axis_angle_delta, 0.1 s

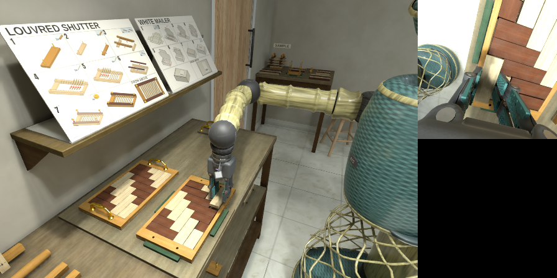R 660 127 62, 0 0 -100, 94 -33 0, 32. Camera 617 797 634, 11 -87 -47, -99 -13 0

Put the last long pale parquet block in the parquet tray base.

position: 0.2 0.0 0.0; rotation: 0.03 1.00 0.00 3.6; gripper: 0.0
